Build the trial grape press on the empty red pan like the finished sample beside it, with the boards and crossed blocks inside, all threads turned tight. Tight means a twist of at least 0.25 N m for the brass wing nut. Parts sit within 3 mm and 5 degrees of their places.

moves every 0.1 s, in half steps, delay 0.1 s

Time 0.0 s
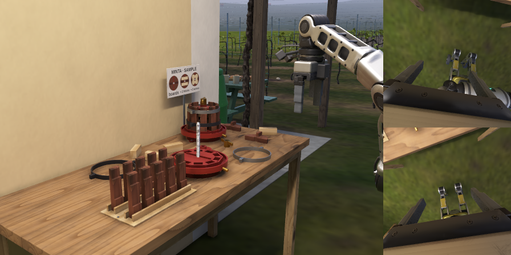C515 R604567584500600500565500576110e671539580 L582558501500600500564500577110e613538445

hold
E498510
E492534
E486561
E483578
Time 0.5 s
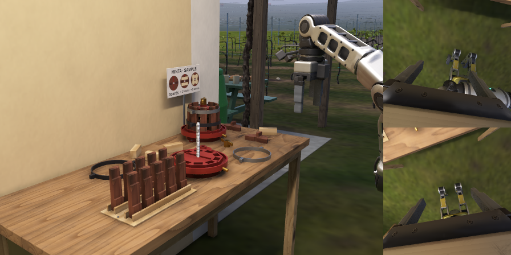C515 R604567584500600500565500576110e671539580 L582558501500600500564500577110e613538445

E484572
E490547
hold
hold
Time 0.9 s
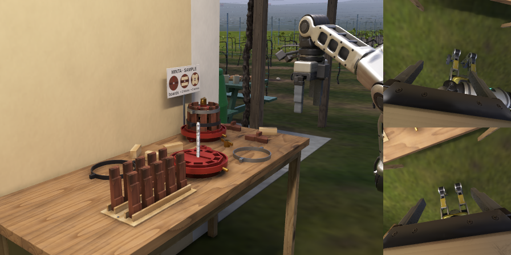C515 R604567584500600500565500576110e671539580 L582558501500600500564500577110e613538445

hold
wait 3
R500498500 L500498500
R500490500e500490500 L500490500e500490500
R500476500e500474500 L500476500e500474500
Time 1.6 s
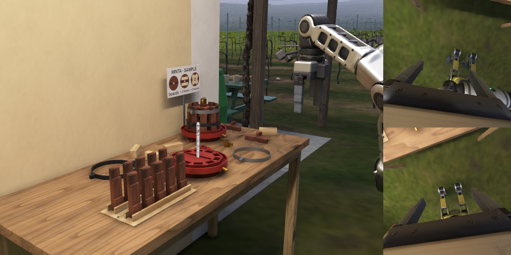C515 R604567584500600500565500576110e671539580 L582558501500600500564500577110e613538445

R500460500e500462500 L500462500e500462500
R500450500e496460498 L500450500e500456504
R500450500e493462497 L500448500e500456504
R500458500e497460499 L500456500e501460502
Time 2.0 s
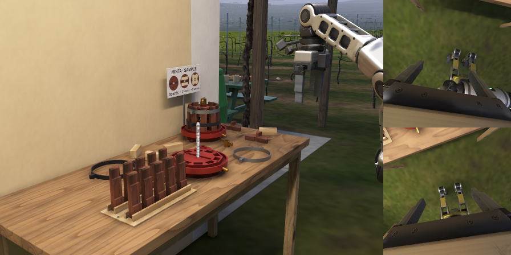C515 R604559584500600500565500576110e671532580 L582550500500600500564500577110e613530446

R500462500e500460500 L500462500e500460500
R500460500e500460500 L500462500e500460500
R500460500e501460502 L500462500e499460498
R500466500e504458502 L500466500e500462496
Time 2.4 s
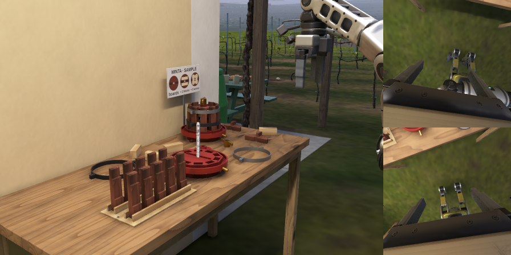C515 R604550584500600500565500576110e671523579 L582540501500600500564500577110e613521446

R500476500e507458503 L500476500e498466494
hold
L500498500
hold
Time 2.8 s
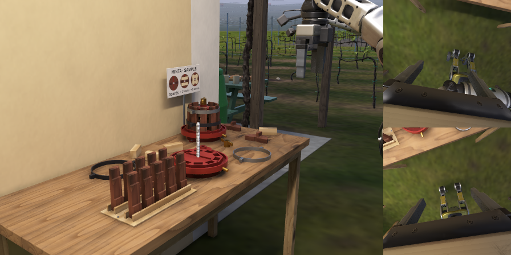C515 R604544584500600500565500576110e672515580 L582535501500600500564500577110e613514445

hold
hold
hold
L497500495500498500500
L490502485503496501500
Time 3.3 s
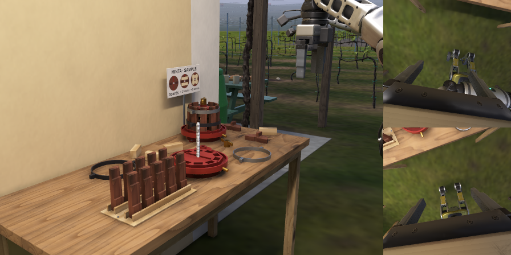C515 R604544584500600500565500576110e672516580 L582535501500600500564500577110e613515445

L481504470505492504500
L473506453508486505500e504520462
L465512442510482505500e505528452
L459520432510480505500e500538445
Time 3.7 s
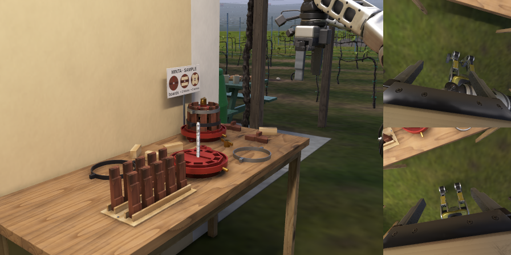C515 R604544584500600500565500576110e672516580 L578536494498600503559498581110e613518440

L454530425513480506500e497548440
L450540422513480506500e495560437
L449554424512480504500e490570440
L446566430513482501500e483578444
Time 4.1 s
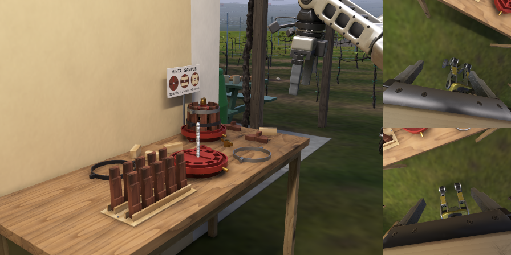C515 R604544584500600500565500576110e672515580 L569543478493599513546492588110e612528426

L446578442513484501500
L446586461510490501500
L449588483508494502500e462592474
L449588506507500503500e455590489
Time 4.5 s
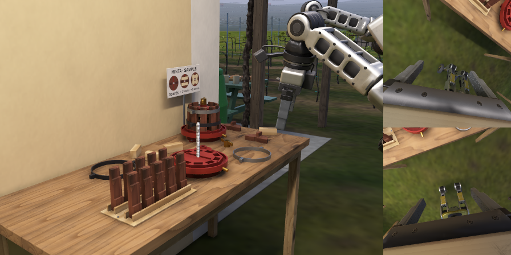C515 R604544584500600500565500576110e672515580 L557559466490597521536483592110e607547416

L452584528506504506500e449588502
L456574547503508508500e443576518
L461560565500512512500e442562528
L466548576500516514500e440552536
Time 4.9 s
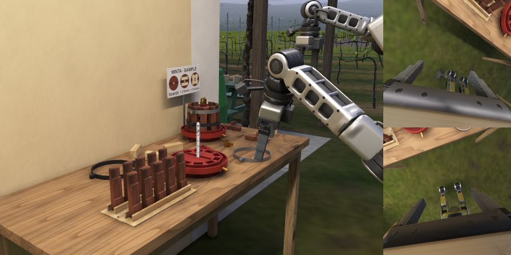C515 R604544584500600500565500576110e672516580 L546578471487596526539481590110e596566416

L473532584498518515500e443544544
L479520587497516518500e447532548
Re500500500 L485510583499516520500e455518545
L490502577497516518500e461510544
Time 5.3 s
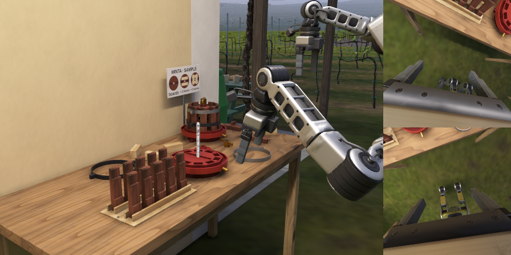C515 R604544584500600500565500576110e672515580 L540586489479594527552487584110e583576425

Re500500500 L494492568497514518500e468504542
L499494558498512515500e474500533
Re500502500 L501492542499510513500e483498525
L499494529499506510500e487498518
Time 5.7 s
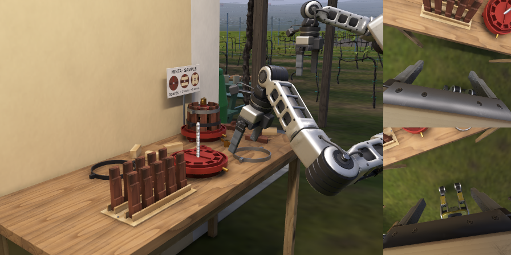C515 R604544584500600500565500576110e672515580 L539585504470591528562497578110e576577434

L500496514e494500509
Le497500502
hold
L500500500
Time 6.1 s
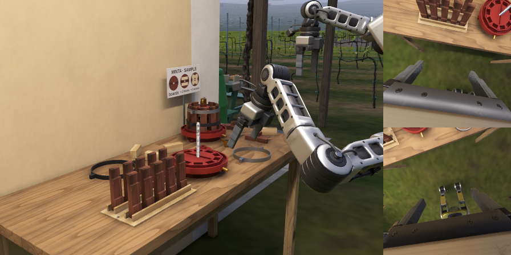C515 R604544584500600500565500576110e672515580 L539584508467590528564500577110e574577437

hold
B501500499
B504500493
B510500482
B517500471
L499500506 B523499461
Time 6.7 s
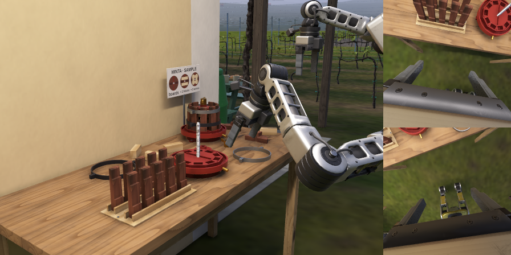C515 R605544587500600500567500575110e672515581 L537584513467590529566500575110e571577441

R500500503 B528498451
L500500503 B532498443
B536498436
L499502501500502500500 B540498430
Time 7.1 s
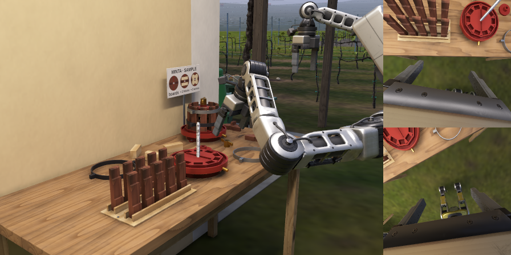C515 R608544606500600500577500564110e674515591 L531584543472590533576500565110e553577466

R501502501 B543497426
B544497424
L502498501 B544497423
B543497423
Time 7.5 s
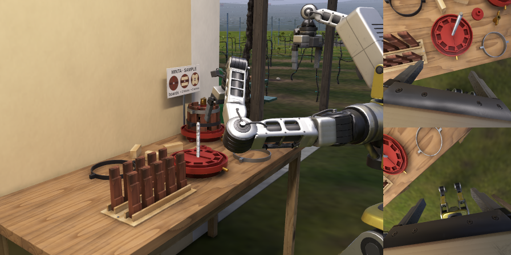C515 R618545634500600500589500546110e679515604 L528585589480590539589500545110e534577509

B542497425
B540497429
B538497434
R500498500 B534498441
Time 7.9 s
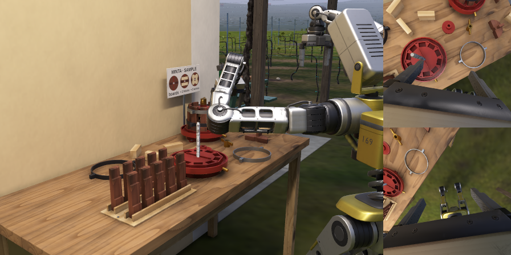C515 R635545659500600500597500524110e688515616 L537584636490590542597500524110e525577557

B529499449
B523499459
L499498496 B518499469
R498500498 B512500479
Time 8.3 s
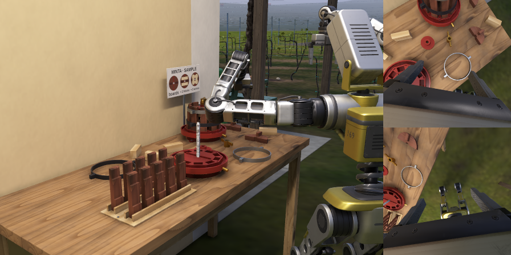C515 R650544674500600500600500508110e695515623 L550584667497590543600500508110e525577591

L498500498 B506500490
L497500495 B505500502
B514500514
L500500502500498500500 B529501525
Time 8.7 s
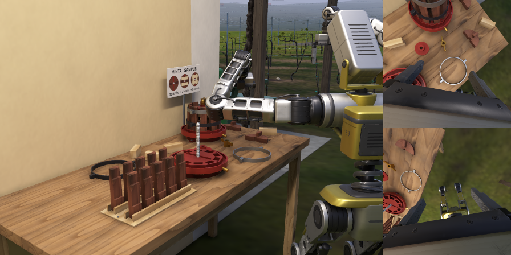C515 R654544678500600500600500505110e696515626 L553584674498590544600500505110e525577599

R496504507 L499504506 B542502536
B552502544
B558502550
L498500499 B561503553
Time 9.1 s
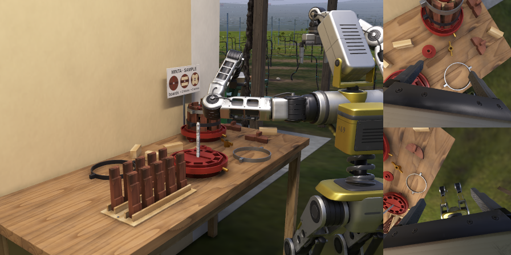C515 R641544694500600500599500515110e689515646 L541584679493590543599500516110e521577602

B560503553
L498502499 B557503550
B550502544
B540501535
